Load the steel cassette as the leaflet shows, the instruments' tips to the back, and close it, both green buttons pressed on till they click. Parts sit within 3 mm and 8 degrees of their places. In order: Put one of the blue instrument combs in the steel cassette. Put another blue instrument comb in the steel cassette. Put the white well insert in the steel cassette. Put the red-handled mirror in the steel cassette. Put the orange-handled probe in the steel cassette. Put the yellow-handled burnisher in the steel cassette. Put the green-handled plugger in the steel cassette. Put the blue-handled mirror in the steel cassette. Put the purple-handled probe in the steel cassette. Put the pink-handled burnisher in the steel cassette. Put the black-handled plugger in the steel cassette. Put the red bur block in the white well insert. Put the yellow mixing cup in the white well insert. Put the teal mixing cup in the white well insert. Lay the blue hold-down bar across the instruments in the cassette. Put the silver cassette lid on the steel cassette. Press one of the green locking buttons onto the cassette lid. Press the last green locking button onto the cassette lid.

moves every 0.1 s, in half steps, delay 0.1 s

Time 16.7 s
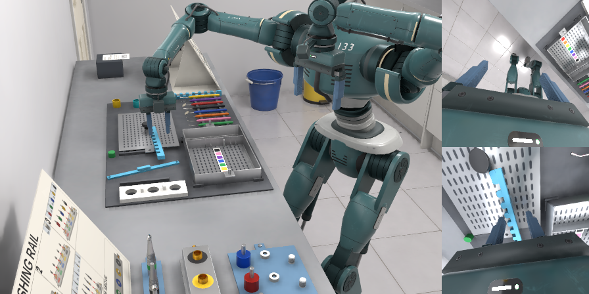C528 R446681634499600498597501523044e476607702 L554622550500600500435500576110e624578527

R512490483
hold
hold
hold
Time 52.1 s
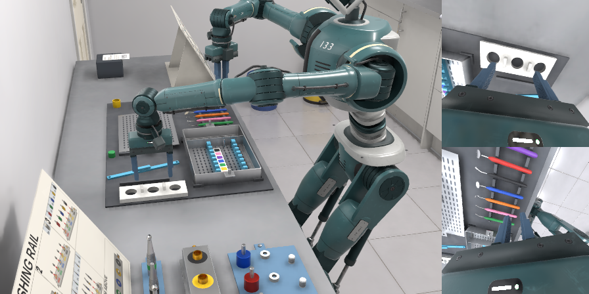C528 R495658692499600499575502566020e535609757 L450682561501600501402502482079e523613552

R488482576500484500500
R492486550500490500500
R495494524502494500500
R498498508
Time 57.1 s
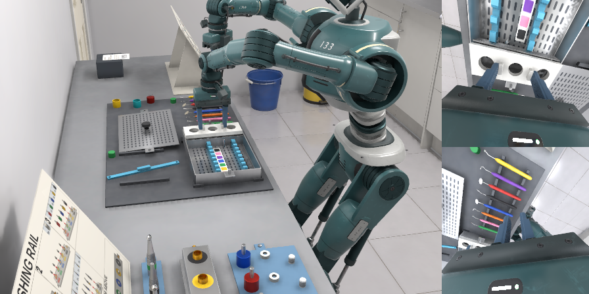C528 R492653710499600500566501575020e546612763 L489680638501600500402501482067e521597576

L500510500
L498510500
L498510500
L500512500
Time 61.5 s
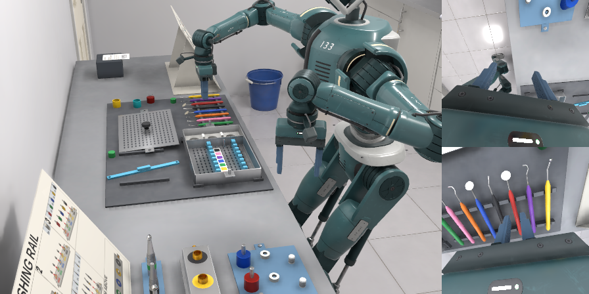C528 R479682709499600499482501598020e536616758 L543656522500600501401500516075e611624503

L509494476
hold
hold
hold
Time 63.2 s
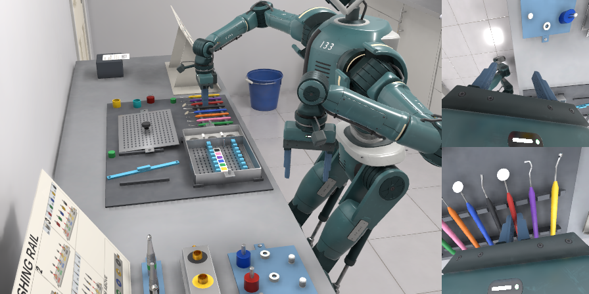C528 R480689709499600500481500598009e535618758 L545655516500600500401500517075e614626503

R500468500
R503448484
R506436456e485478489
R512442428e469472478
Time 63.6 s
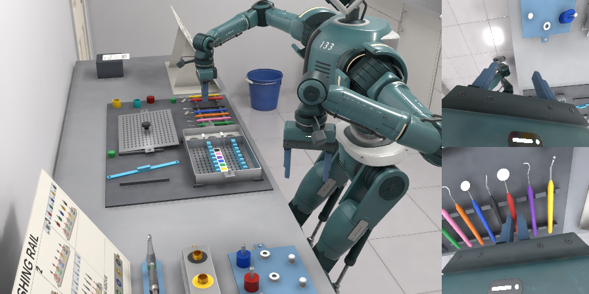C528 R480683708499600500481500598009e536617758 L545655516500600500401500517075e614626503

R516460409e454476466
R519480401e444486455
R517492395
R517500397
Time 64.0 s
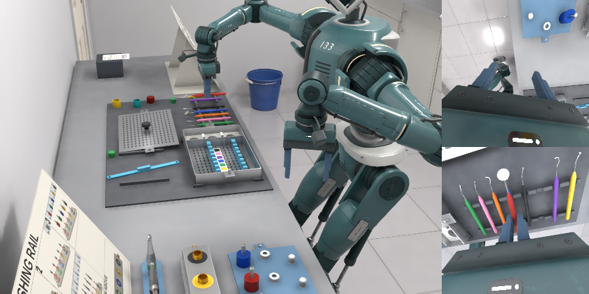C528 R483674690499600500481500598009e527612751 L545655516500600500401500517075e614627503

R517500395
R519500395
R519500395e446490423
R517500395e450486417
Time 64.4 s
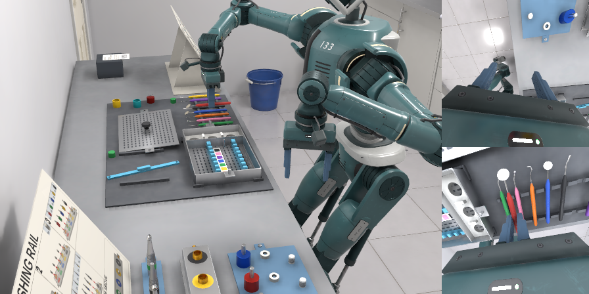C528 R487674667500600500481500598009e513610737 L545655516500600500401500517075e614627503

R517500397
R517500397
R517500397
R517500395
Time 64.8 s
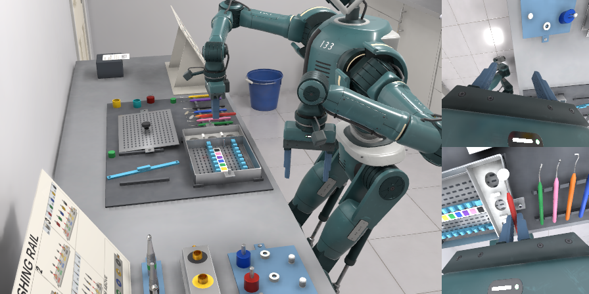C528 R491674644500600500481500598009e503608717 L545655516500600500401500517075e614626504

R517500395
R517500395
R517500397e497496402
R519500397
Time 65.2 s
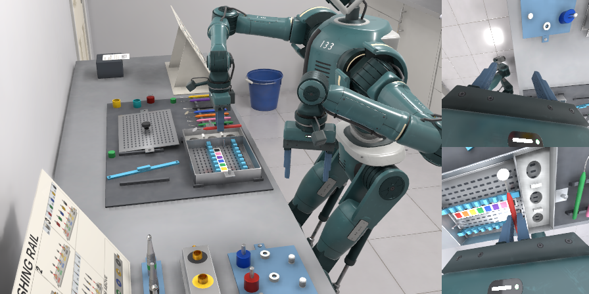C528 R495674621500600500481500598009e499609695 L545655516500600500401500517075e614626504

R517500395
R517500395
R517502395
R517512405
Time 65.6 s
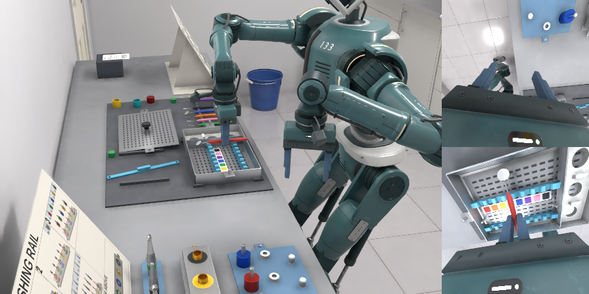C528 R499674598500600500481500598009e501610672 L545655516500600500401500517075e614627503

R514532423
R506546450
R501546478
R498534496
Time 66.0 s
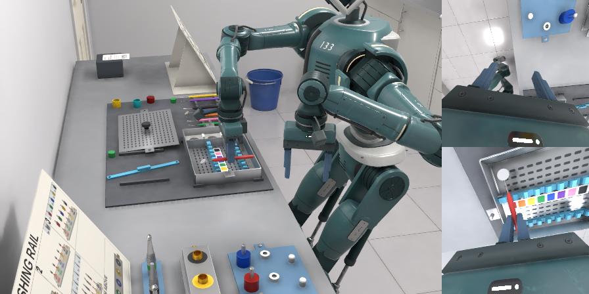C528 R503680581501600500481500598009e507615655 L545655516500600500401500517075e614627503

hold
hold
R500500500
hold
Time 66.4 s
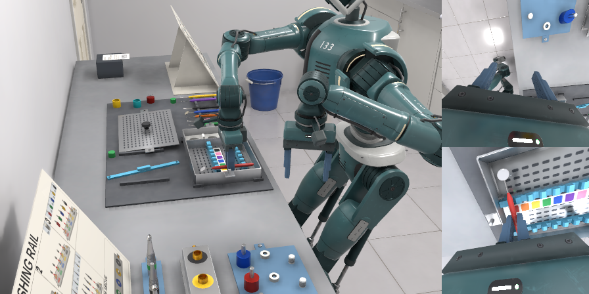C528 R503684580500600500481500598009e507618655 L545655516500600500401500517075e614627503

R500506502
R498516502
R496520502498500500500
R498520500
R500514500
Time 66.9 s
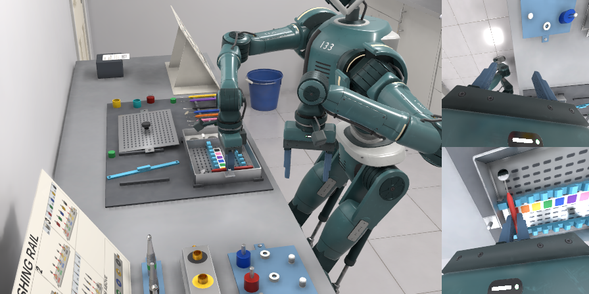C528 R502687580500600499481501598009e507619655 L545655516500600500401500517075e614627503

R500506500
hold
hold
R500500500500500500505
hold
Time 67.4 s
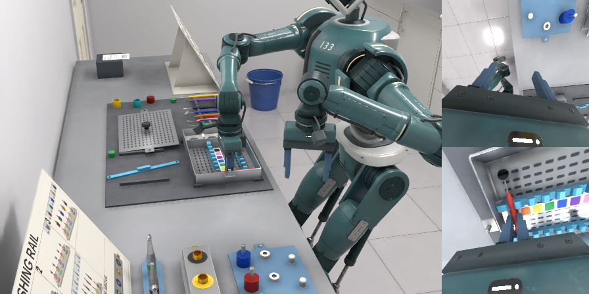C528 R502689580500600499481501598009e507620655 L545655516500600500401500517075e614627503

hold
hold
R500488500
R500466500
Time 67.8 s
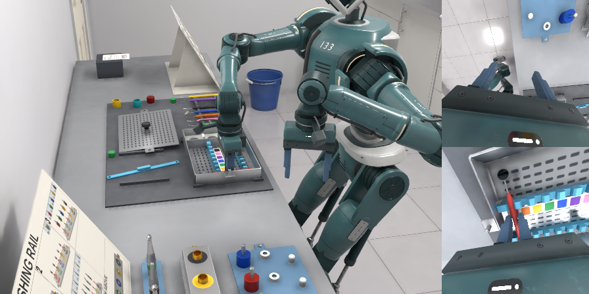C528 R502689580500600499481501598014e507620655 L545655516500600500401500517075e614627503

R500444510
R497430526
R489440554 L500500500
R486468585
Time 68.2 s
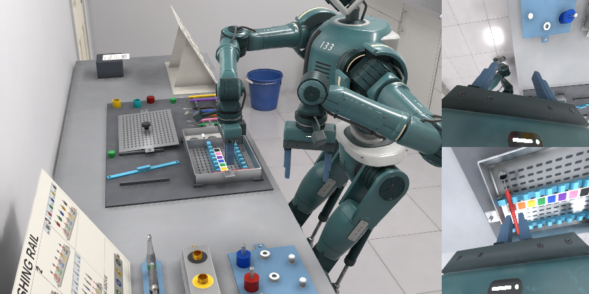C528 R502678583500600499481501598014e505614658 L545655516500600500401500517075e614627503

R483492607502500498503
R480500613
R483500611
R483500609e493490606
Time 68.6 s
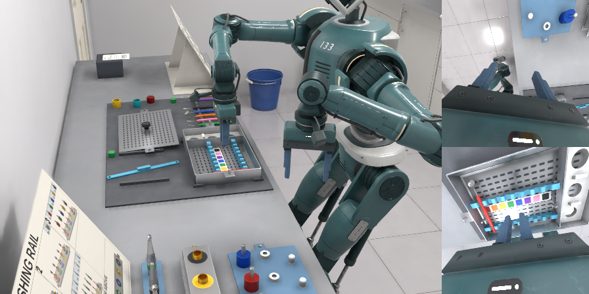C528 R498674604500600499481501598017e499610679 L545655516500600500401500517075e614627503

R483502611e503486608
R483502611e511492609
R483502609502500500503
R481500611
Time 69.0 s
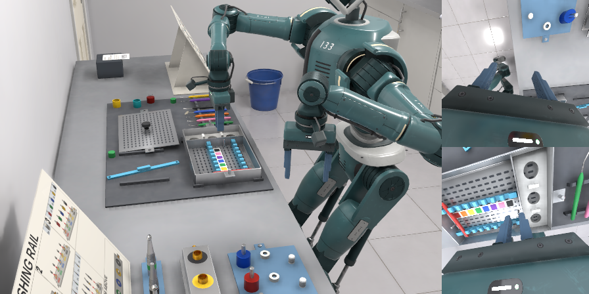C528 R494674628500600499481501598017e500608703 L545655516500600500401500517075e614627504

R483500611
R483500609
R483500607
R481502609
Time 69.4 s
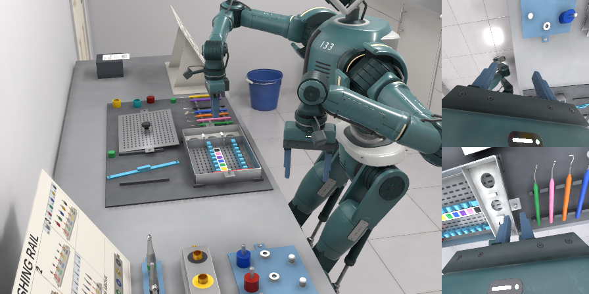C528 R490674652500600499481501598020e507609726 L545655516500600500401500517075e614627503

R481508607e554504579
R483518603
R488528580
R494538548
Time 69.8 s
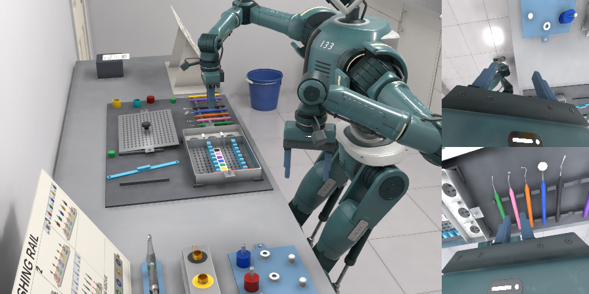C528 R486675675500600499481501598020e518611743 L545655516500600500401500517075e614626504

R495530518
R498514506
hold
hold
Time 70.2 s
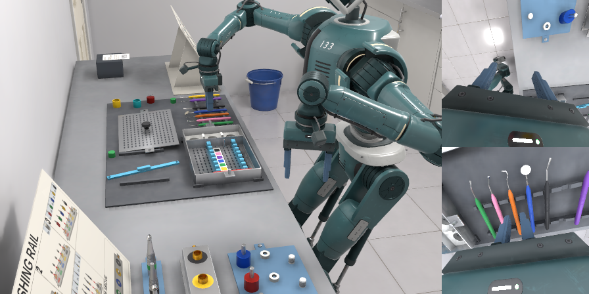C528 R485681682500600500481500598020e522614747 L545655516500600500401500517075e614626504

R500520498
R500538498
R500540498
R502530498498502500500
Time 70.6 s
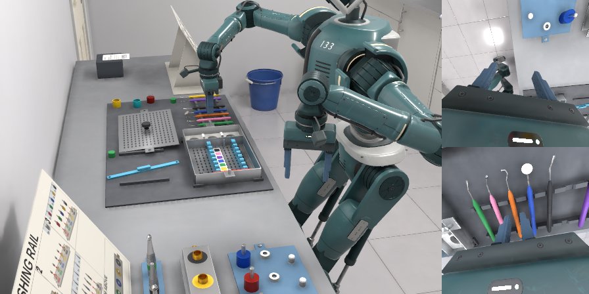C528 R485685682500600500481500598020e521615746 L545655516500600500401500517075e614626504

R500516500
hold
R500500500
R500500500500500500488
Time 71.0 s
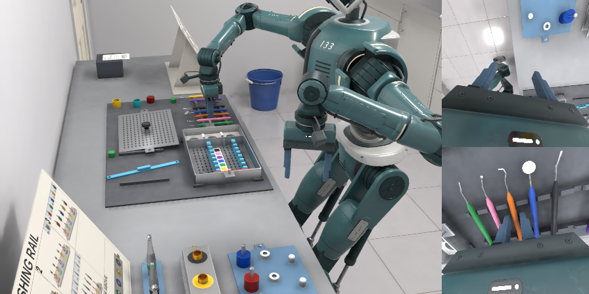C528 R485690682500600499482501598020e521617746 L545655516500600500401500517075e614626504

hold
hold
hold
R500496500
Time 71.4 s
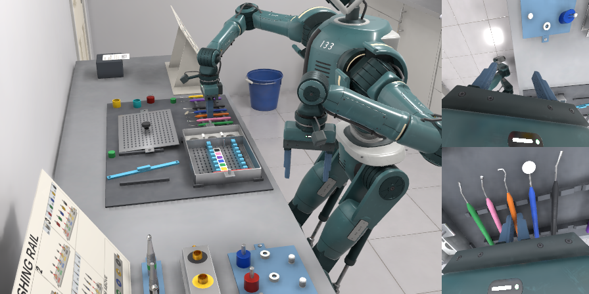C528 R485690682500600499482501598009e521617746 L545655516500600500401500517075e614626504

R500478500
R502458494500500500497
R505444470
R509440442e472466467
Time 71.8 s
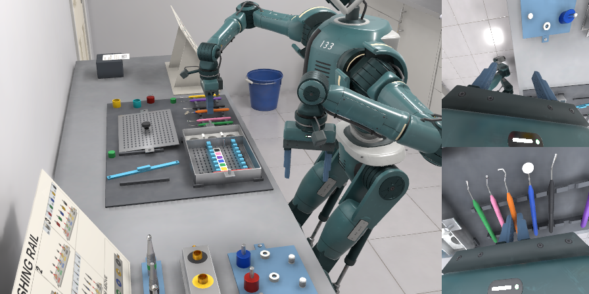C528 R485683681500600499482501598009e521616747 L545655516500600500401500517075e614626504

R512454418e457468446
R515472405
R517488397
R517496397
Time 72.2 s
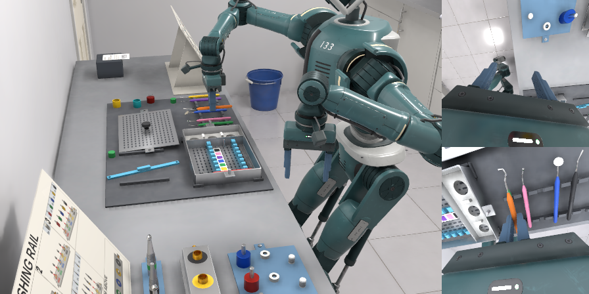C528 R488675662500600499482500598009e513610736 L545655516500600500401500517075e614627503

R517498397
R517500397
R515500397
R515500397e475496401
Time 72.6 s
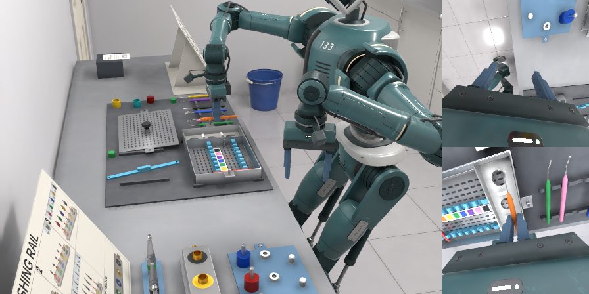C528 R492674639500600500482500598009e503609717 L545655516500600500401500517075e614627503

R517500397e483494401
R517500397
R515500397
R517500397
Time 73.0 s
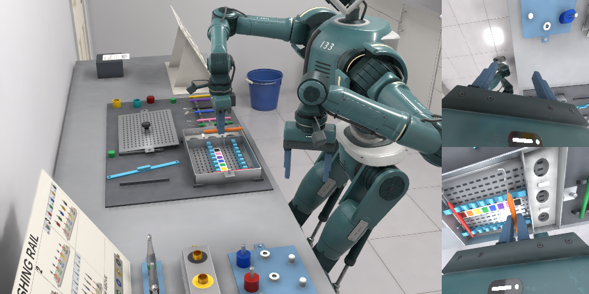C528 R496674617500600500482500598009e499609695 L545655516500600500401500517075e614627504

R517502397
R515504397
R515518407
R512534422
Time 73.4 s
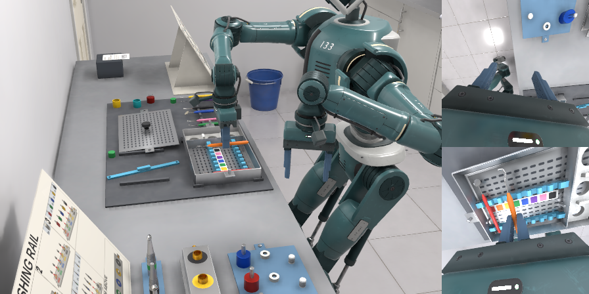C528 R500675594501600500482501598009e501611672 L545655516500600500401500517075e614627503

R506542456
R501540486
R498524500
hold
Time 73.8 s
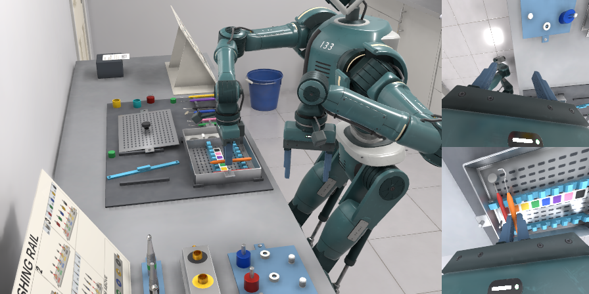C528 R501684586501600499482501598009e504617661 L545655516500600500401500517075e614627503

hold
hold
R498510502500498502500
R500522502
R500524500
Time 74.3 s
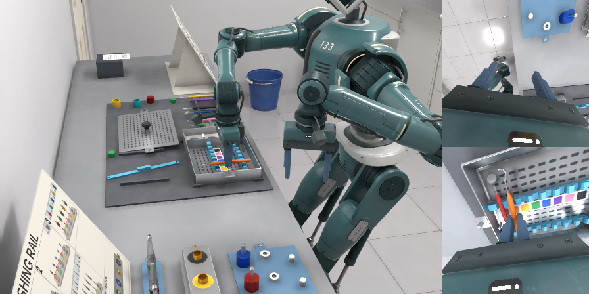C528 R501685586500600499481501598009e504618661 L545655516500600500401500517075e614627503

R500518500
R500510500
R500504500
hold
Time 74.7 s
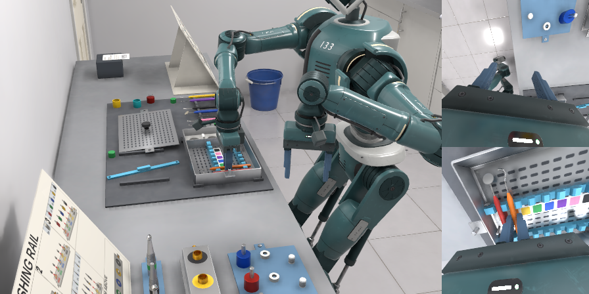C528 R501689586500600499481501598009e504620661 L545655516500600500401500517075e614627503

hold
R500500500500500500505
hold
hold
hold
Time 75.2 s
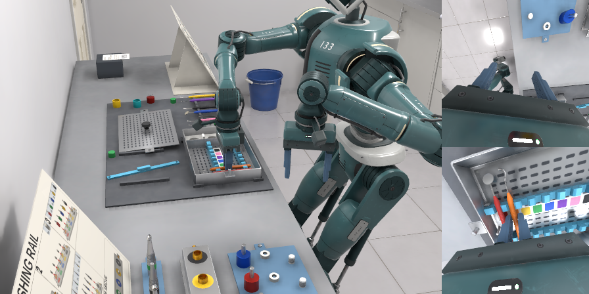C528 R501689586500600499481501598014e504620661 L545655516500600500401500517075e614627503

R500488500
R500468500
R497450512
R494438534
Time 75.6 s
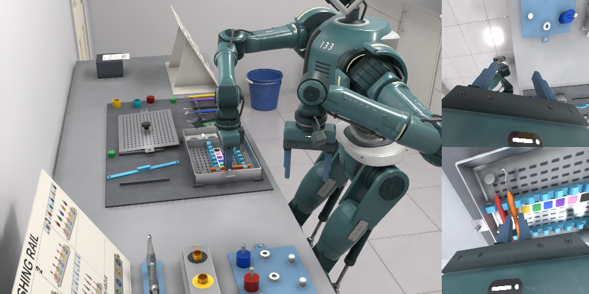C528 R501686586500600499481501598014e504618661 L545655516500600500401500517075e614627503

R489444560
R486468583
R483488599
R483498603e487484601
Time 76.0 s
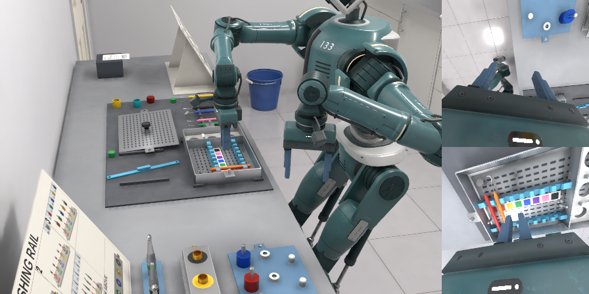C528 R499675598499600499481501598014e500611674 L545655516500600500401500517075e614627504

R483500603500500498503
R483500603
R483500603
R483502603
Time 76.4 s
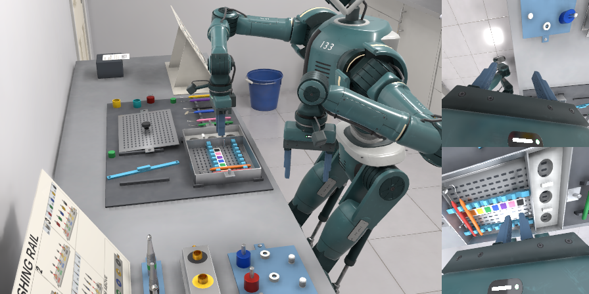C528 R495674621500600498481502598017e499609696 L545655516500600500401500517075e614627503

R483502603
R481500603
R481500603
R483500603e540496586
